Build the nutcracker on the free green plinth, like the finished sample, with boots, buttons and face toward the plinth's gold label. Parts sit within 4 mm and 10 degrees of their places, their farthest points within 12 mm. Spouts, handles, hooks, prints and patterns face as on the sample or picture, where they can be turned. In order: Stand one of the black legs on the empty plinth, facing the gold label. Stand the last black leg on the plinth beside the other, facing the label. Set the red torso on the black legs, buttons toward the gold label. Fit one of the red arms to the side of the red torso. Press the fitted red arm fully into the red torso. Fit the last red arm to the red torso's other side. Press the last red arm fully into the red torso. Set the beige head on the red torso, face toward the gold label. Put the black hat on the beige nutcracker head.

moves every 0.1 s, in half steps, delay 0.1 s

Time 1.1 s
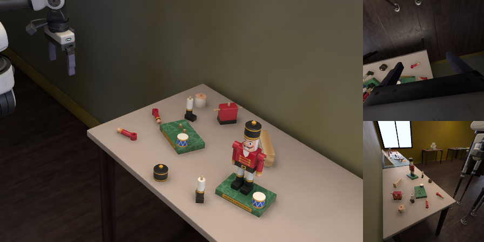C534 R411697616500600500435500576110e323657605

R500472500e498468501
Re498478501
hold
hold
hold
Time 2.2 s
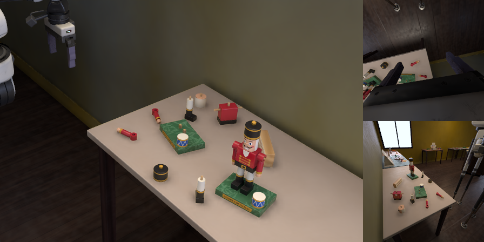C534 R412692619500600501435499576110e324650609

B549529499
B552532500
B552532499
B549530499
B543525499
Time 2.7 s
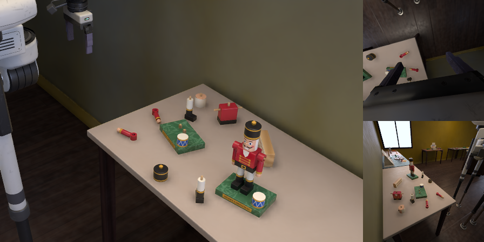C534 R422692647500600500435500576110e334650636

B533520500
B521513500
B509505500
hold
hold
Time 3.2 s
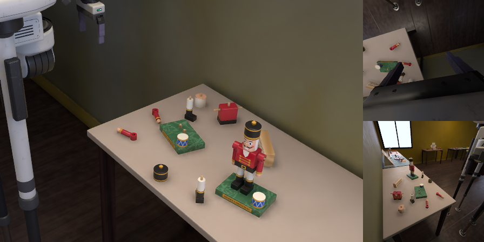C534 R428692664500600500435500576110e340650653

hold
hold
hold
hold
R513502499500494500497
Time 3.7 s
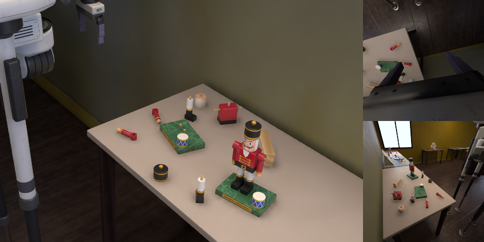C534 R428692663500600500435500576110e340650653

R529506499500488500488
R554514496500476500500
R573524493500466500475
R592534494500456500500e584480547
R605542493500450500477e601504559
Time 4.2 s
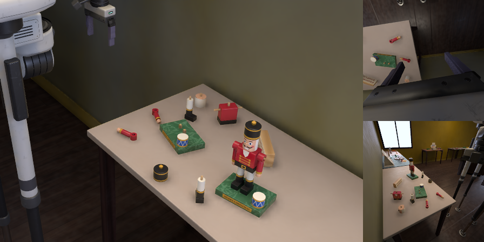C534 R438695663500600500424500565096e349646658

R610548492500448500500e607508554
R607554492500448500488
R604556491502446499500
R604558491502446499491
R605560493502448499500
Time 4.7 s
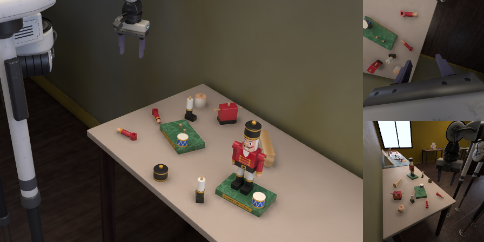C534 R466708660499600500403499523061e377646670

R605560493501448497496
R603562492501448497500
R603562492500448500500
R604564494500446500500
R601564493501448497500
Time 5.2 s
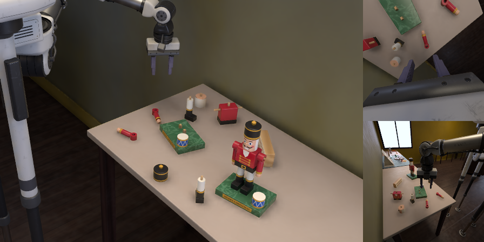C534 R493724658499600500403499476048e406650673

R590558495501452497500
R577550496502460499500
R556536497502472499500
R536524497502482499500
R516510500499490498500
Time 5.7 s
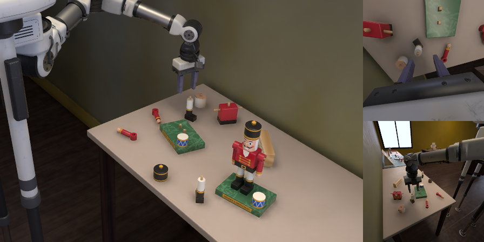C534 R515738657499600500420500440048e429659670

hold
hold
hold
R503508501
R507520500
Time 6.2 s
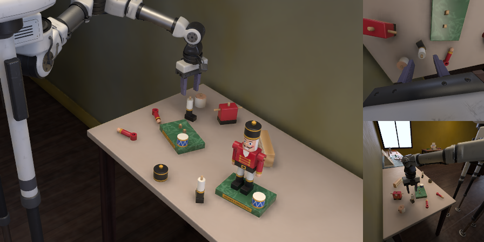C534 R517739657500600500423500437048e430660670

R509538499
R507552500502500499500
R504556500
R500552500
R500536500
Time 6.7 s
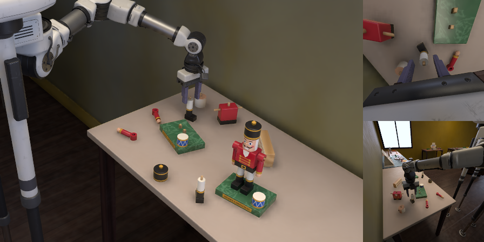C534 R519749657500600500422500437048e433666669

R500522500
hold
hold
hold
R500500500500500500460
R500500500500500500460
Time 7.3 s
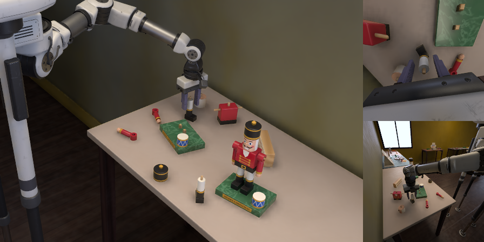C534 R519755657500600500422501437048e434669669

R500500500500500500460
hold
R500500500500500500460
R500500500500500500469
hold
hold
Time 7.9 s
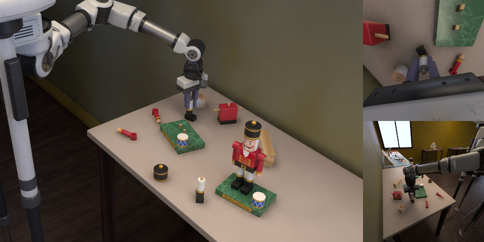C534 R519755657500600500422501437022e434669669

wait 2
R500494500500506500500
R498486497500512500500
R498474492500528500500
R496468486500544500500
R493464481498562501500
R492462475498574501500
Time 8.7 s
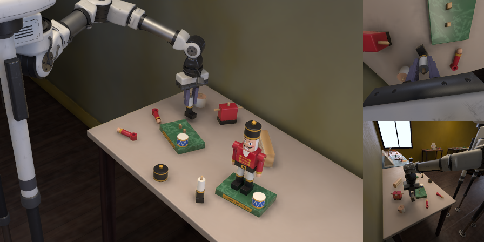C534 R519750655501600501412501453022e433666670

R489464469500580500500
R487468466500582500500
R486474464500584500500
R486478462498584501500
R487484459498584501500
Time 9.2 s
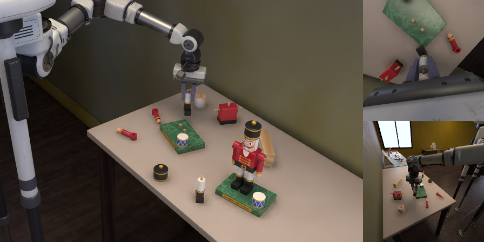C534 R515741647501600500403501523022e430663670

R486490457500584500500
R484500458500584500500
R485510460498582501500
R489518467498574501500
R491520473500564500500
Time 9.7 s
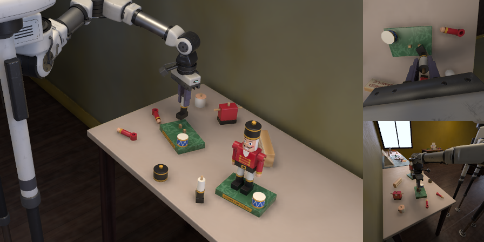C534 R512740636500600499446501584022e430663670

R494516483500546500500
R496512489500528500500
R498506497500514500500
hold
hold
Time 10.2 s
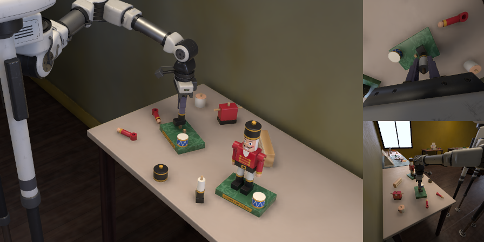C534 R510744632500600500481500598022e431666670

R498502501
R498506501
R498510501
R498514501501500497500
R498512501
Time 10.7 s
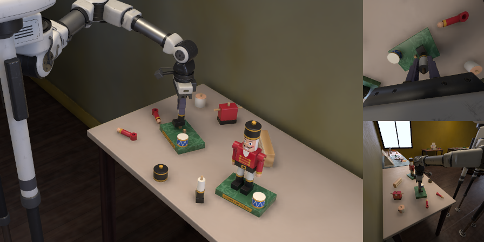C534 R510745632500600500481500598022e431666671

R500508500
R500506500
hold
hold
hold
R500510500500498500500
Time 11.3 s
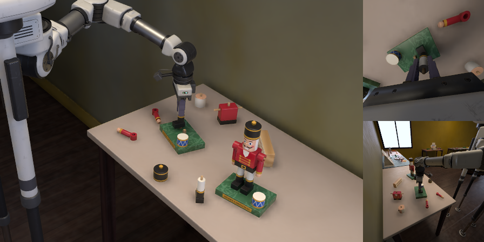C534 R510746632501600500481500598022e430667671

R500520500
R500526500
R500528500
R500522500
hold
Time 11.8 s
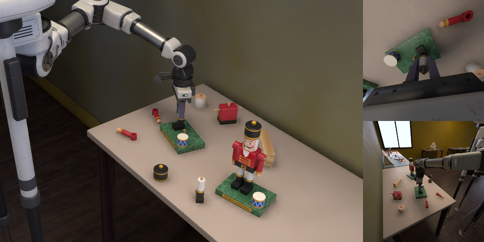C534 R510749632502600500480500598022e430669671

hold
hold
R500510500
R500504500500500500518
R500502500
hold
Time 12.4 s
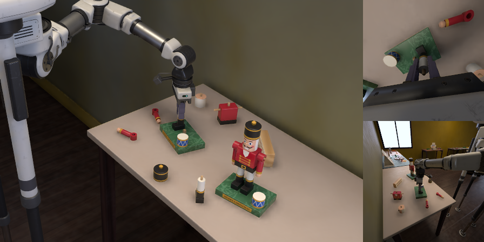C534 R510750632502600500480500598022e430669671

hold
hold
hold
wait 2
R500490500
R500478500
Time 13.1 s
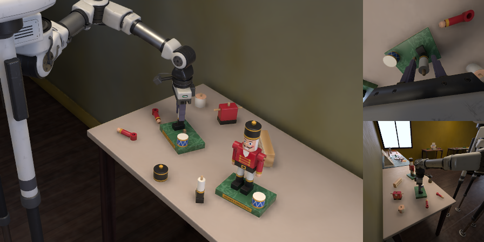C534 R510750632501600500480500598040e430669671

R500458496
R498440489
R503426475500502500500
R505422455500504500504
R511432428498506501500
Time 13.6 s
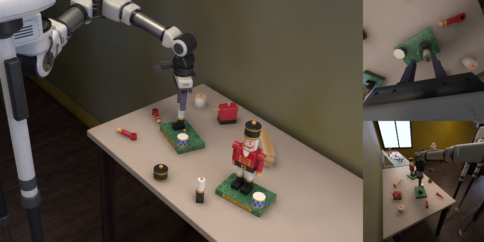C534 R510735628502600500481500598040e430662670

R514446407498506501505
R521464394501506502500
R523480386501506502500
R523492383500506500500
R524500381498506501503
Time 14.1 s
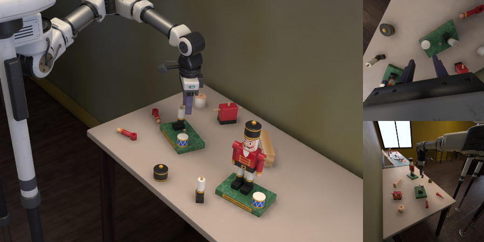C534 R514724602501600500486500599045e444656662

R524506381498506501500
R522514382500506500500
R523518383500506500500
R524522385500506500500
R525528387500506500500
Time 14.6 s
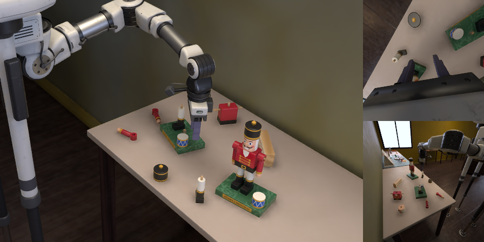C534 R521727571500600500492500600048e464657644

R523536391499506498500
R519540404499506498500
R516542425
R511534452500502500500
R507524473500502500500
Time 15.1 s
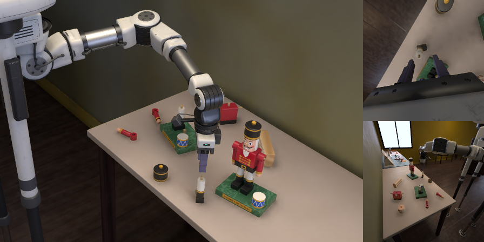C534 R526737546500600500496500600048e478664623

R503512489
R501504497
hold
hold
R500508500
R499520498499502498500
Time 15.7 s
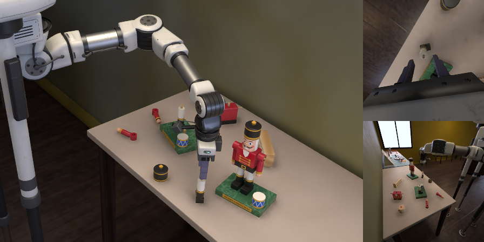C534 R526739544500600500497500600048e480666620

R497538499
R497552499500502500500
R497556499
R499550498
R497536499
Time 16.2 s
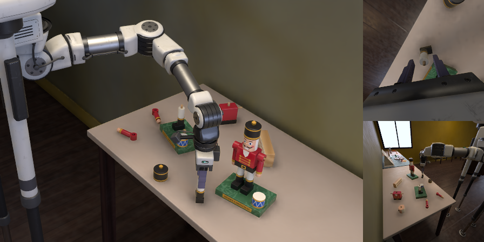C534 R526749543500600500498500600048e481671620

R500520500
R500510500
R500504500
hold
R500498500500500500460
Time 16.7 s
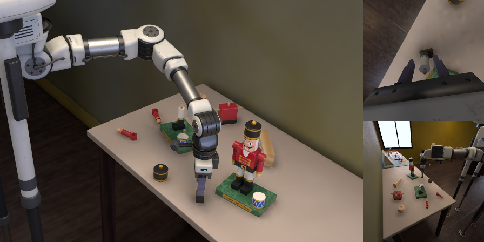C534 R526755543500600500498500600048e481674619

R500498500500500500460
R500500500500500500460
hold
R500500500500500500468
R500500500
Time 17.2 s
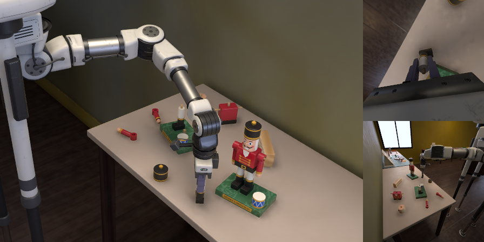C534 R526755543500600500498500600022e481674619

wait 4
R499492505500496500500
R498480515500490500500
R496464535500474500500
R494454555500458500500
R491446582500440500500
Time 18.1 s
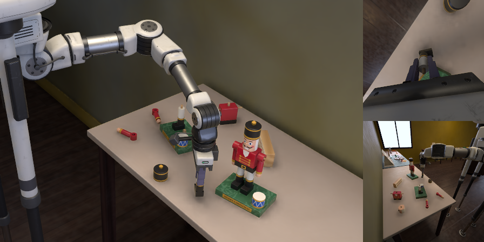C534 R525750548501600500485500599022e480671622

R486446602498426501500e450448579
R485450614498420501500e440450583
R482454618501418502500e435458579
R482462621501418502500
R483468622501418502500
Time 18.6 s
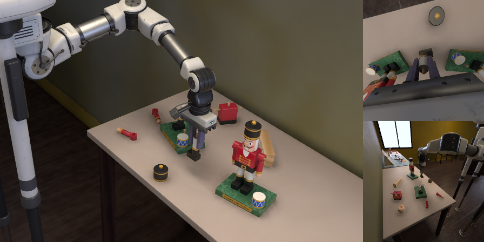C534 R521736576501600500426501567022e466660642

R481478623501418502500
R481488623501420502500
R482506621500420500500
R483522615500420500500
R483536599501426502500
